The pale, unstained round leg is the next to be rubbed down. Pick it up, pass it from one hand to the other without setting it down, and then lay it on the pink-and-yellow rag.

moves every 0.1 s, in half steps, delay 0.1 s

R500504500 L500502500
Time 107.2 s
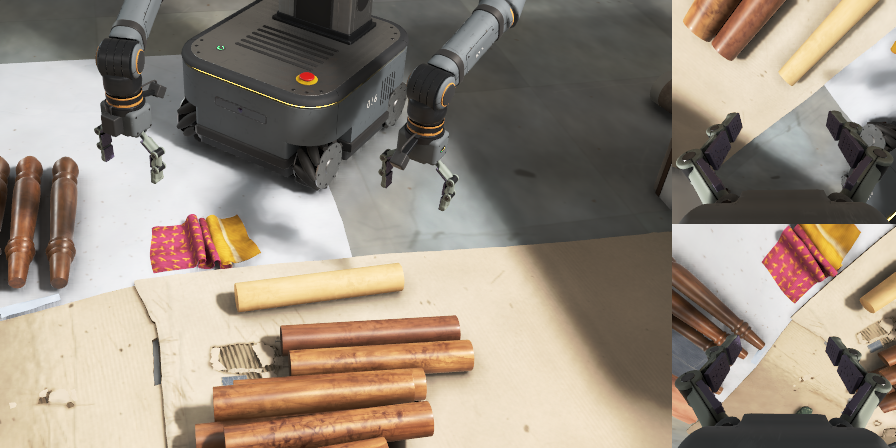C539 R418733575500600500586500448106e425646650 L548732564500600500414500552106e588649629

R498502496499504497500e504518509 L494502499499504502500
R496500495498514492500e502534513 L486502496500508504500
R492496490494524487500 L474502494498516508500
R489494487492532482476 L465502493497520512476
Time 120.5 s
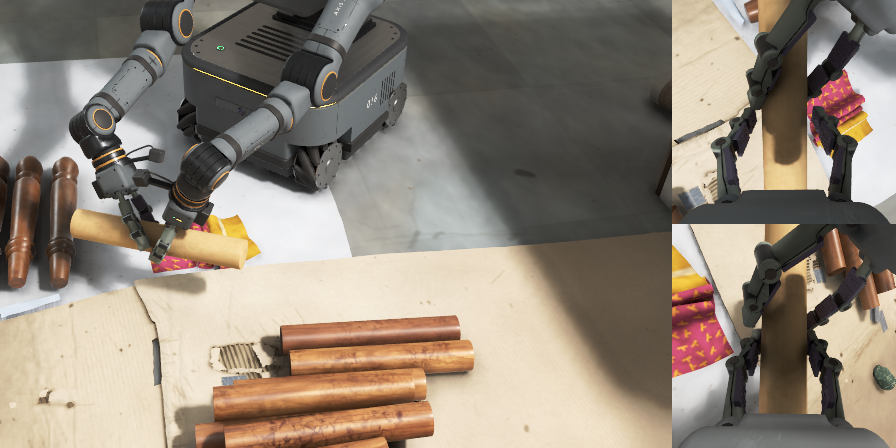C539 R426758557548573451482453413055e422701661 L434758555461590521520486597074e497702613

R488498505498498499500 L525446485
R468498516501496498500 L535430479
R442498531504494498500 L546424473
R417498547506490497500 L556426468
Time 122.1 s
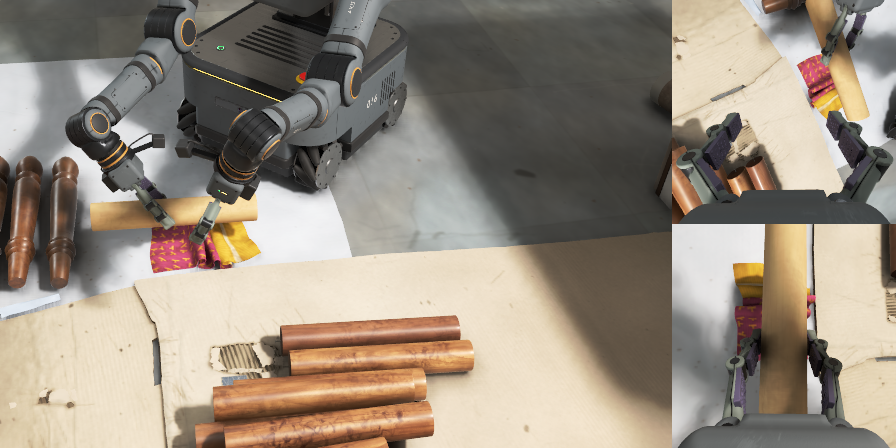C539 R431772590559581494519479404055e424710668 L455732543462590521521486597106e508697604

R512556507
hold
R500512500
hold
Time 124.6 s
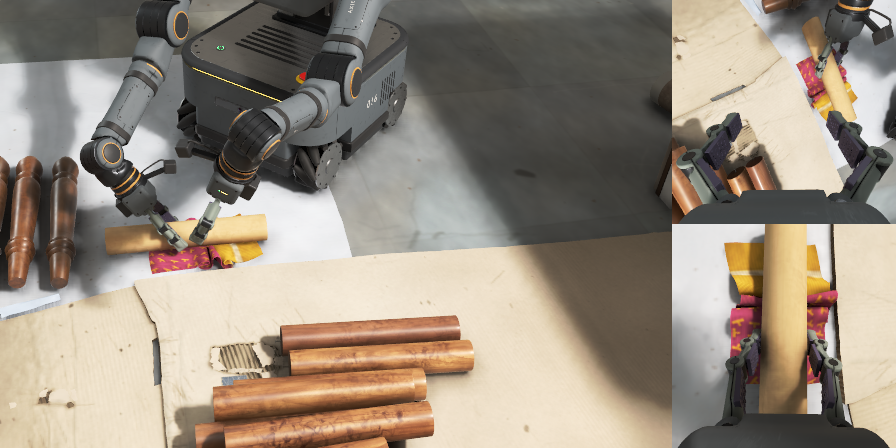C539 R433785591560580494519479404055e420703663 L455732543461590521521486597106e508697604

hold
hold
R500504500499500502521
hold
hold
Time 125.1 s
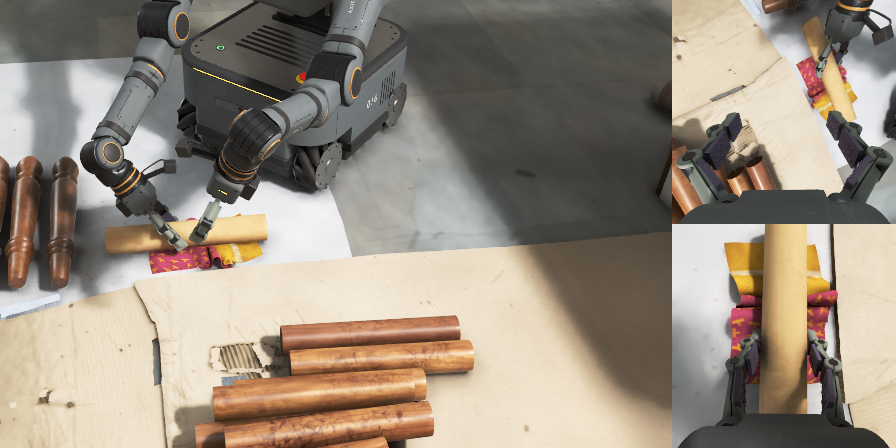C539 R433785591560580494519479404055e420705664 L455732543461590521521486597106e508697604

hold
hold
hold
hold
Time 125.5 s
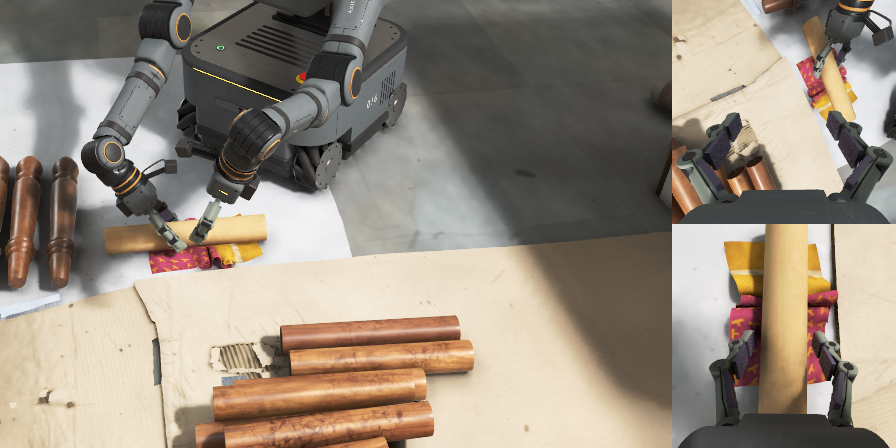C539 R433785591560580494519478404076e421705664 L455732543461590521521486597106e508697604

R496490500
R490472501500500500530
R481448501
R475426504
R470408503
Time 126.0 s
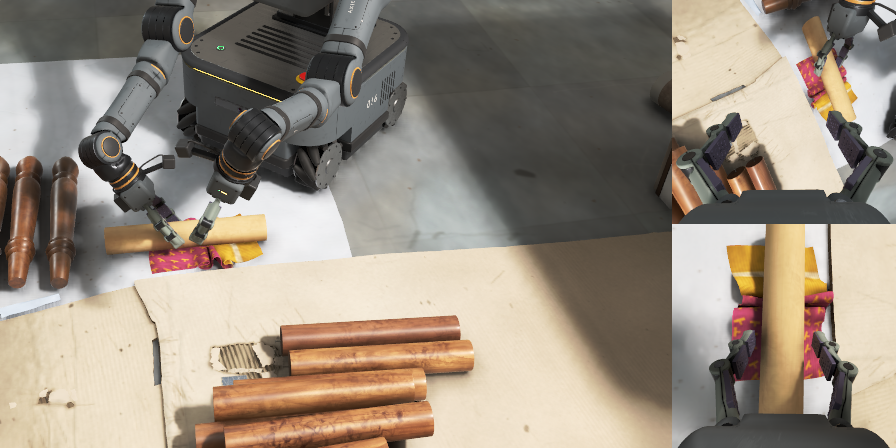C539 R431779591559580494519478404079e423709668 L455732543461590521521486597106e508697604

R466396506
R465394505
R465394505
R470406503
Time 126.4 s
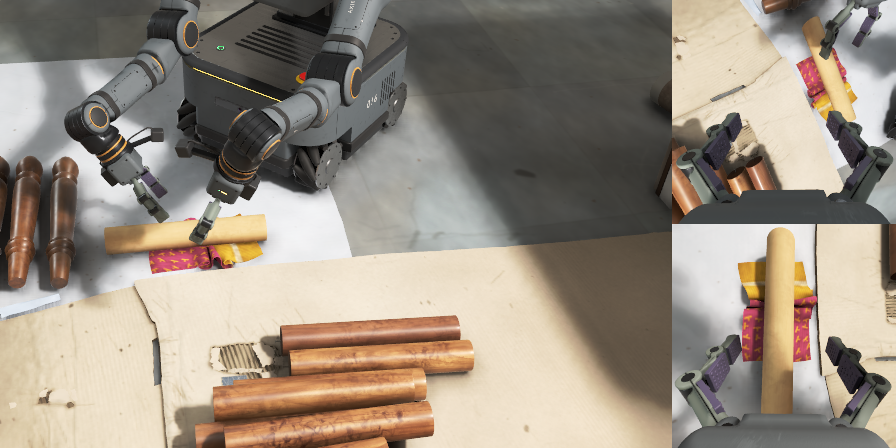C539 R426763592559581493519478404106e423712670 L455732543461590521521486597106e508697604

R475420504
R483446502
R488470500
hold
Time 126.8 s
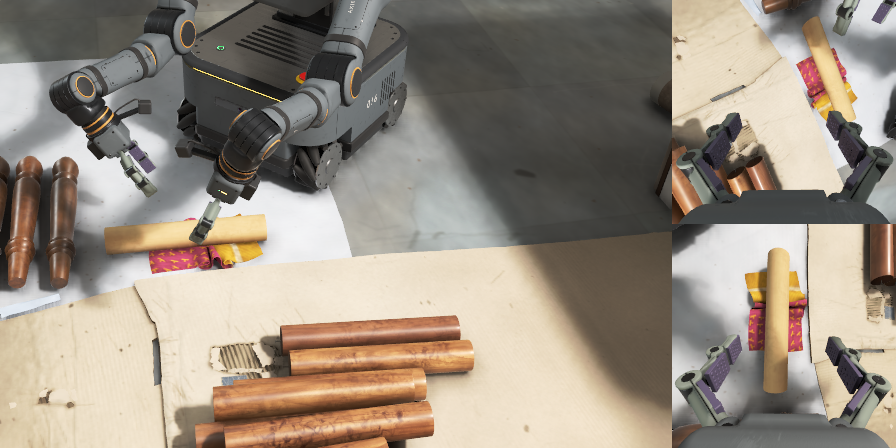C539 R422750592559580493519478404106e422710669 L455732543461590521521486597106e508697604

hold
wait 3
R500504500
R500506500
hold
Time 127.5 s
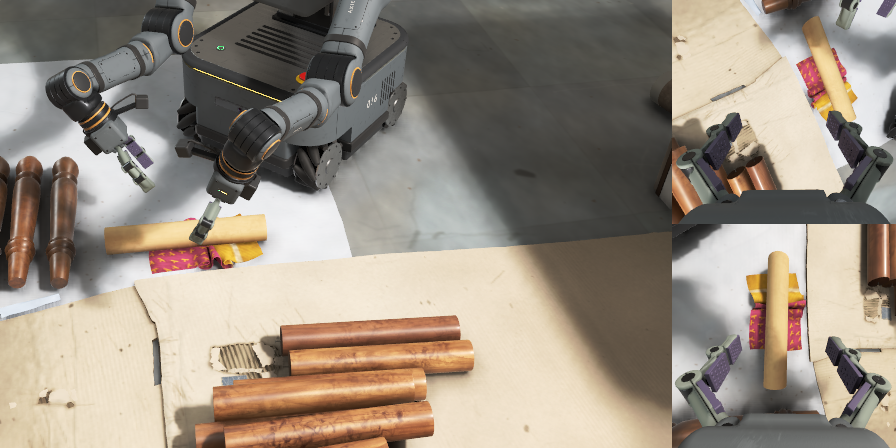C539 R422749592559580494519478404106e421710669 L455732543461590521521486597106e508697604

R499506502
hold
hold
hold
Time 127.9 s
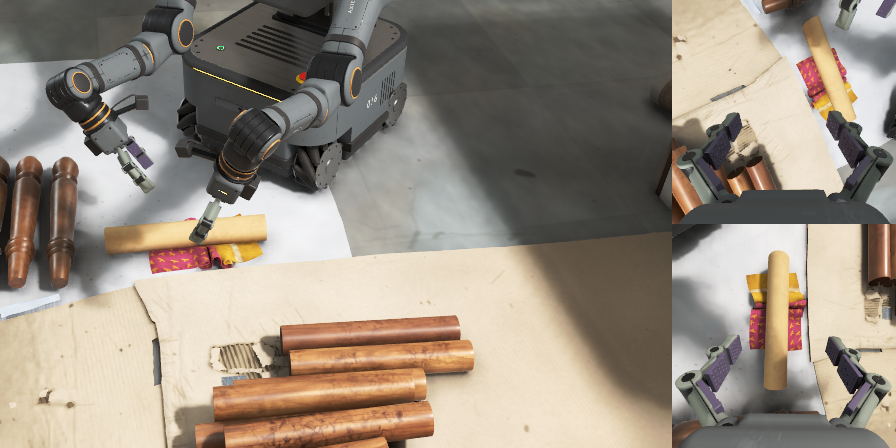C539 R422750592559580494519478404106e421710669 L455732543461590521521486597106e508697604

hold
hold
hold
hold
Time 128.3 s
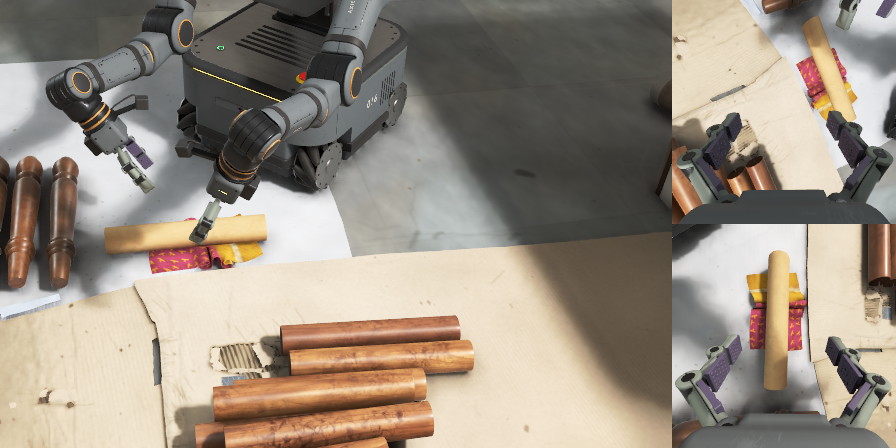C539 R422750592559580494519478404106e421710669 L455732543461590521521486597106e508697604

hold
hold
hold
hold
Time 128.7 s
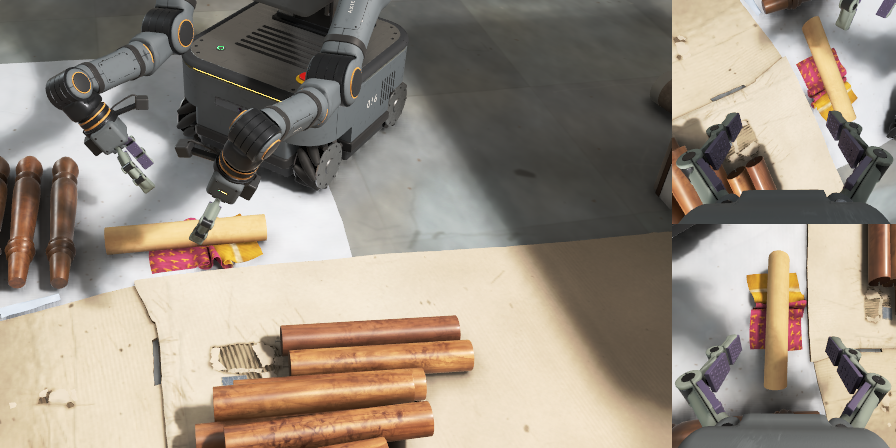C539 R422750592559580494519478404106e421710669 L455732543461590521521486597106e508697604

done
